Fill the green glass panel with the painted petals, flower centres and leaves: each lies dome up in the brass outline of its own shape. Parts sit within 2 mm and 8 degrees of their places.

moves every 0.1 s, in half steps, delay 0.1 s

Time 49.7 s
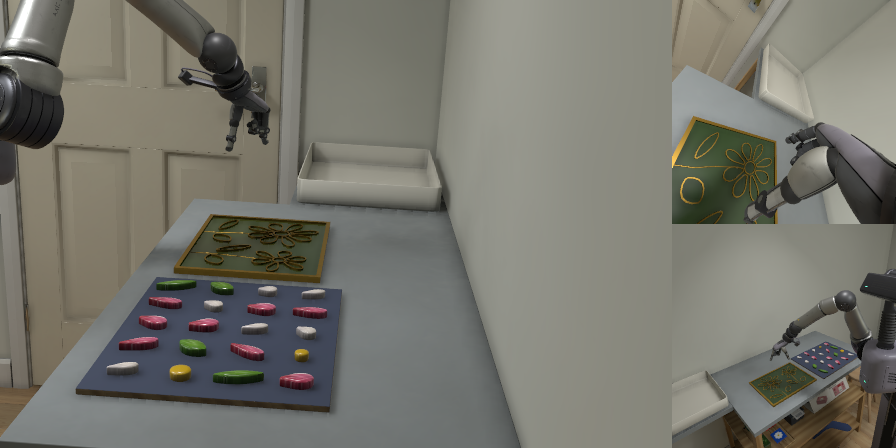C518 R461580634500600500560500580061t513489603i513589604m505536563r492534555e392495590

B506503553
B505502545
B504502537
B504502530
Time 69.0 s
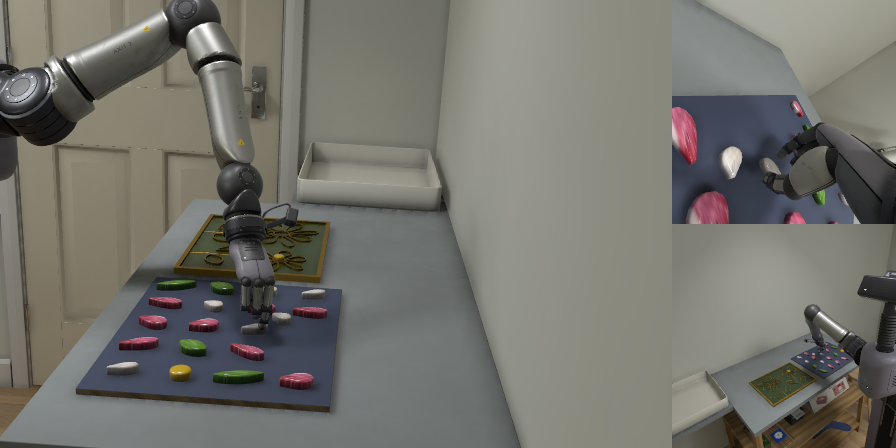C518 R479623522500600500531500405012t513522604i513557605m506536562r492534555e444522584

R498508500t500503499i500497499r500500499
Rt500502500i500498500r500499500
Rt500505500i500496500
Rt500503501
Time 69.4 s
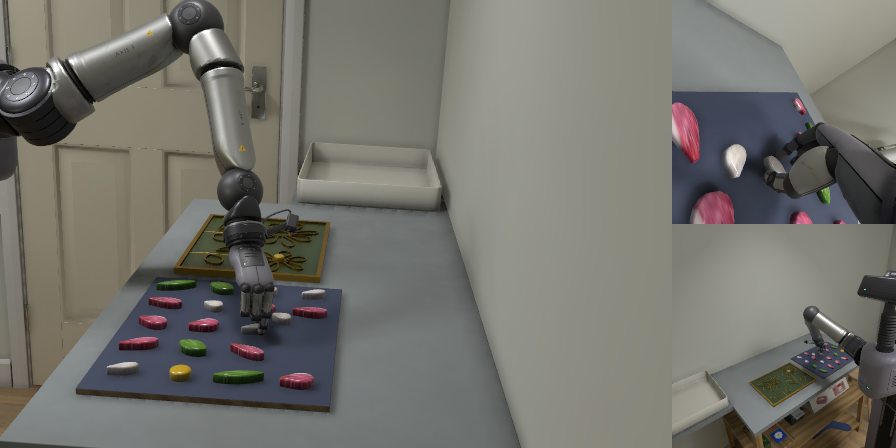C518 R479625522500600500530500405009t513524604i513555605m506536562r492534555e445524585

R498498502t500504500i500496500
Rt500501500i500499500
Rt500505498i500495498m500500499r500501499
Rt500509497i501491497m500500497r500500497
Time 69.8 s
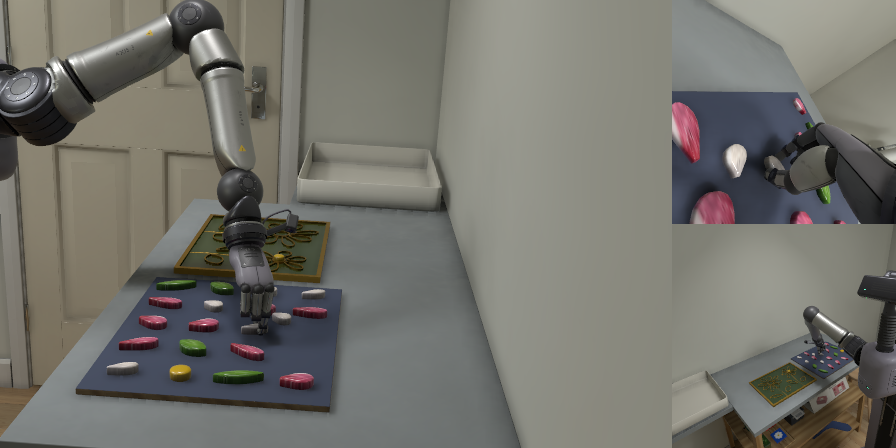C518 R479625522500600500530500405005t513527605i513553606m506536562r492533556e445524585

R498496502t501511496i502490496
R498482502i502490497m500500497r500500498
R497468506500496500500m500500497r500500498
R498460518500488498500r500500498
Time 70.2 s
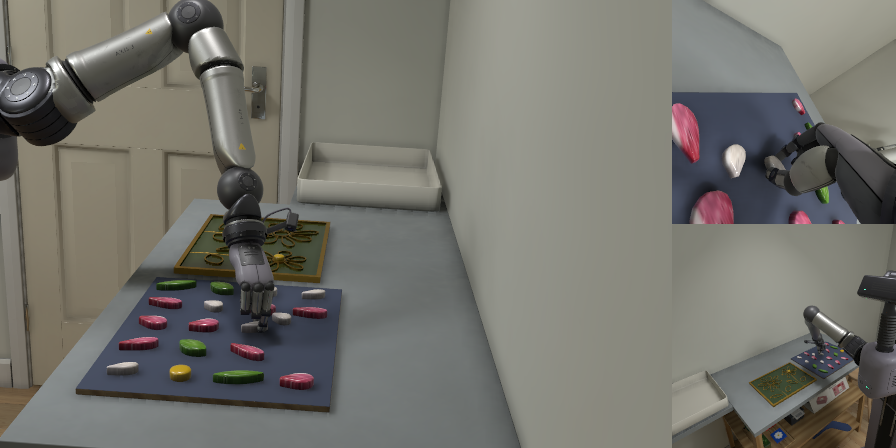C518 R479623522500600500530500405003t513528604i514552605m506536559r492534553e444523585

R496462534500476498500m500500497r500500498
R496470556500460500500
R493480576500446500500m500500497r500500498
R493488596500434500500
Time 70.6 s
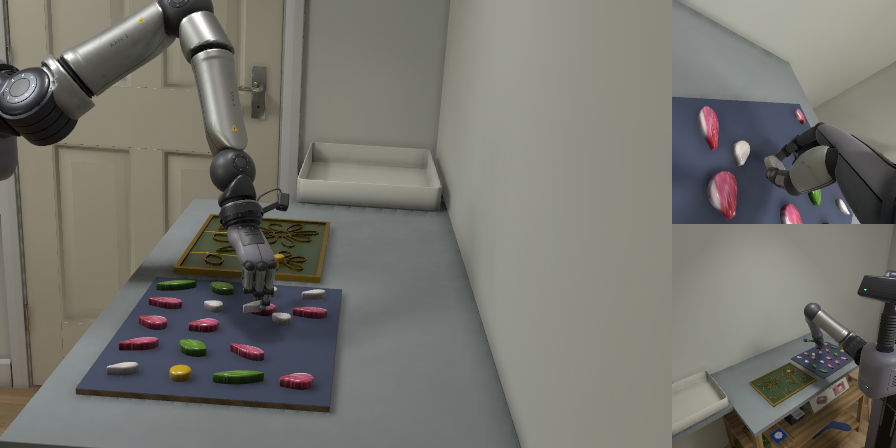C518 R478617528500600500545500411003t513528604i514552605m506536555r492534550e440518588

R492496608500424500500
R491498614500420500500m500501499r500501498e464518586
R491500616502418502500e463520578
R491500616502418502500e462516566
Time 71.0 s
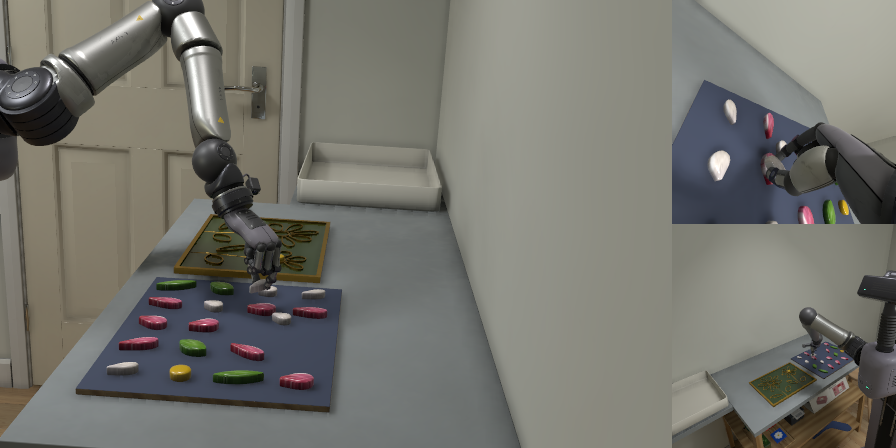C518 R477616547500600499580499440004t513528604i514552605m506537553r492534548e434519603

R491500616502418500500e464512554
R491498616500418500500i501489497m500501499r500501499
R491498616500418500500
R491498616502418500500
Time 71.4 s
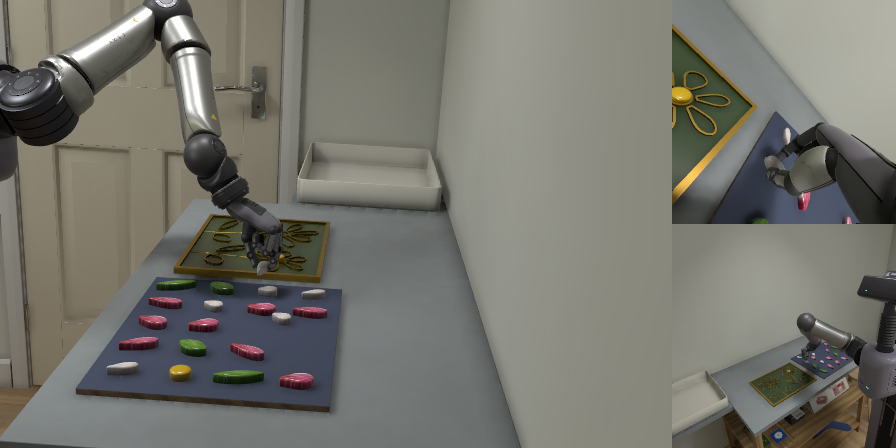C518 R476617567500600499599500485004t513528604i513552605m506538553r492535547e427522614

R491498616502420500500
R493498616502420500500e475502521
R493500614502420500500e479506522
R492504606502424500500
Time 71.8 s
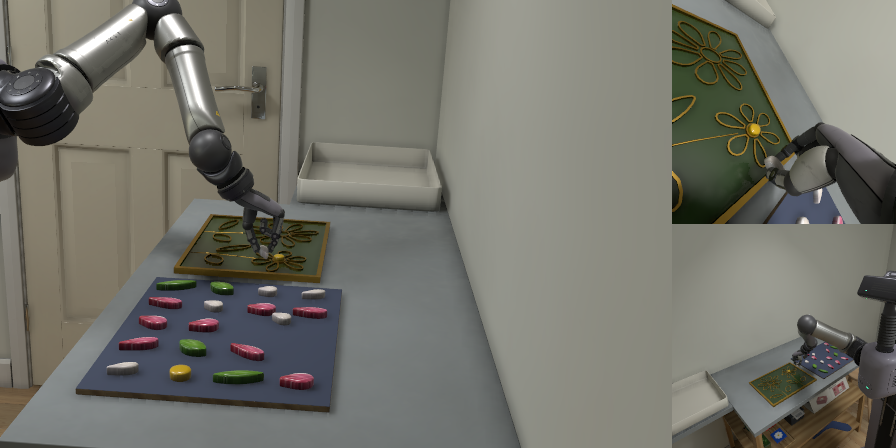C518 R475617588500600499594500534004t513528604i513552605m506538552r492536547e422521619

R491508596502432500500
R493514576500444500500
R493520558500458500500
R496522534500476500500
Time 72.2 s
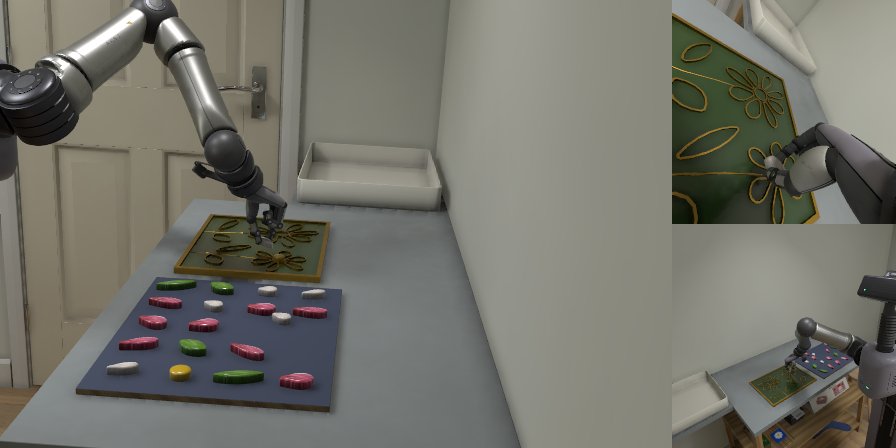C518 R474619603500600499573501568004t513528604i513552605m506538552r492536547e420523622

R498522518502488500500
R499518506
R498514500
hold
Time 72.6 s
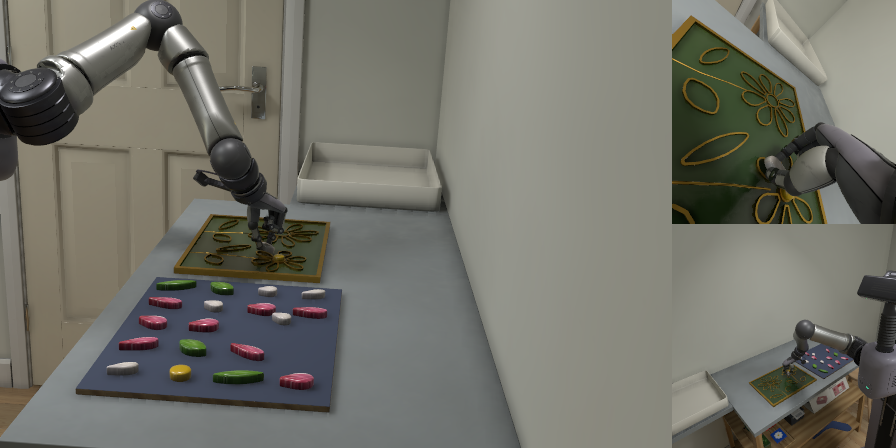C518 R474623607500600500568500574004t513528604i513552605m506538552r492536547e421526622

hold
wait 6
R496500500
R494502499
R494504499500502500500
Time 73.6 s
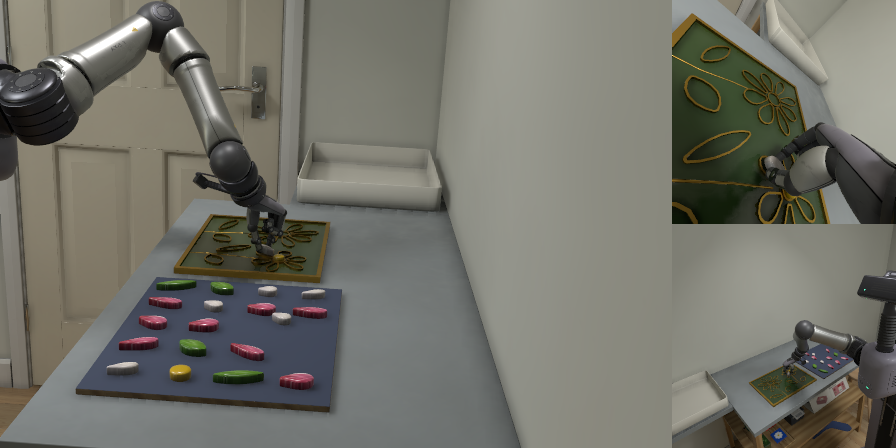C518 R474623607500600500568500574004t513528604i513552605m506538552r492536547e422527622

R496504500
R498504500
Rt501507498i501492497
Rt500502499i500497499
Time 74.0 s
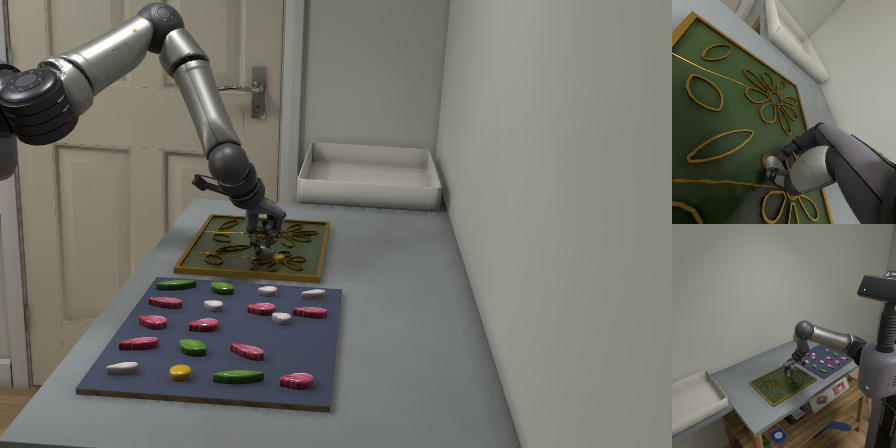C518 R473624607499600500568500573004t513528604i513552605m506538552r492536547e422528623

Rt500499500i500501500
Rt500498500i500502500
Rt500497500i500503500
Rt500498500
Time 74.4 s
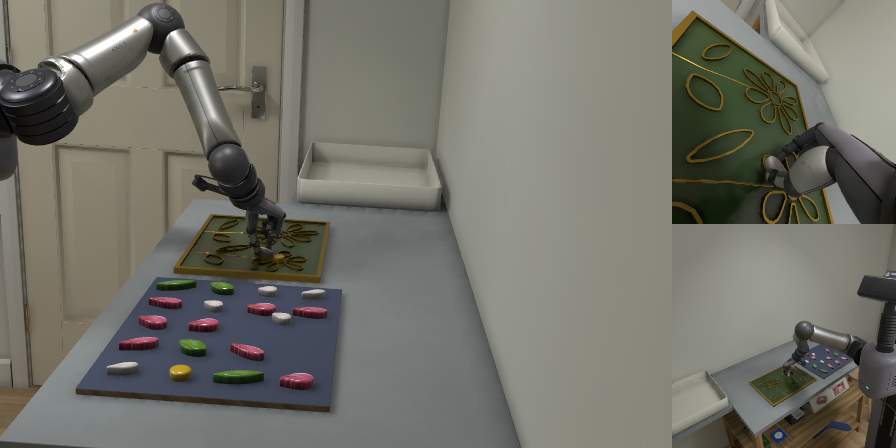C518 R473625607499600500568500573007t513526604i513554605m506538552r492536547e422528623

R498496500i500502500
R498484500t500499500m500499504r500499504
R496470498500498500500m500499505
R491464491500494500500t500498500m500500505r500499505
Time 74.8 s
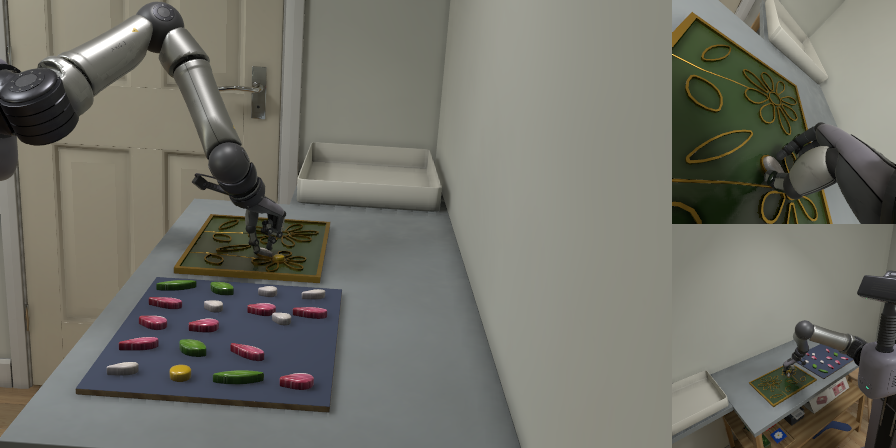C518 R473623607499600500568500573010t513524604i513556605m506537554r492535549e422527623

R482464480500486500500t500494501i500504500m500500503r500499505
R469470456500472500500r500499504
R453476432500456500500m499500502r500500503
R436486406500440500500m499499504e552510464
